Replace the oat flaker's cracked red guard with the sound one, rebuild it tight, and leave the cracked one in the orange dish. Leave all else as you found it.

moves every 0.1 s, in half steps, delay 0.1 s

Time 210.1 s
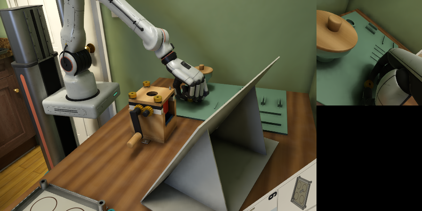C527 R527613474499600500591501458007t524545654i526585656m509561601r486557590l470556581e418492521

R500462500r500500496l501501497
R500448500t501506498m500500496r500501496l500501497
R498430500m500500496r500501496l500501497
R498414500
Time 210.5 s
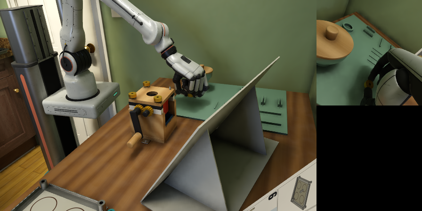C527 R527606474499600500591501458007t524545654i525585656m509561596r486557585l470558577e415491523

R498408498m500501496r499501496l500501497
R497402494
R489404481
R480412462m500502498r500502499l500501499
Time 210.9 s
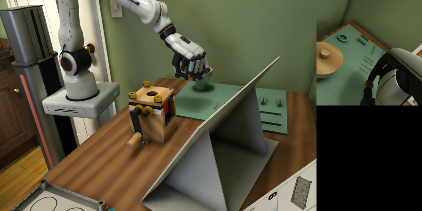C527 R527586474499600500591501458007t525545654i525585656m509562591r486558581l469559573e407490526

R470430444
R461452427
R456474415r499502499
R453490410
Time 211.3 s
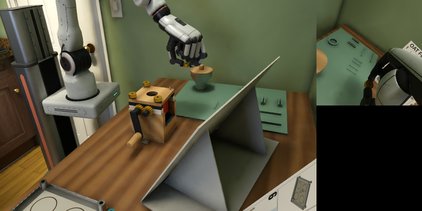C527 R521571462499600500591501458008t525545654i525585656m509564589r486560580l469560573e404489527

R453498412
R453500414498500500500
R458500421
R464502432
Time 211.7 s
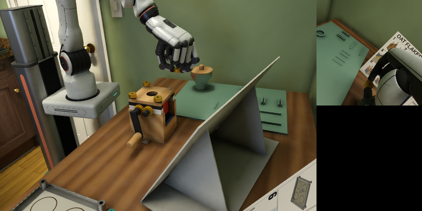C527 R511570443500600501591501459008t525545654i525585657m509564589r485561579l469560572e406490523

R473510451
R482520470
R492518487
R498508498
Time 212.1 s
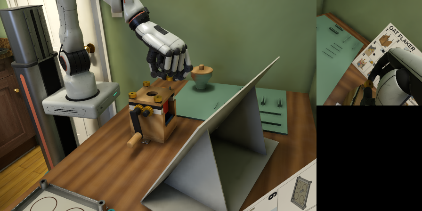C527 R505572432500600501591501459008t525545654i525585657m509564589r485561579l469560572e408490518

hold
hold
hold
hold
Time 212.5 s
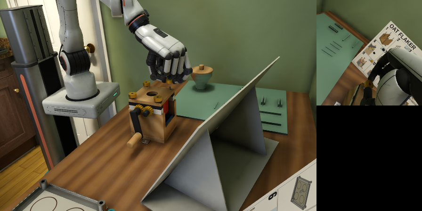C527 R505573431499600500591501459008t525545654i525585657m509564589r485561579l469560572e408491518

hold
R498498502
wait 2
R500508500
R500516500
R500516500
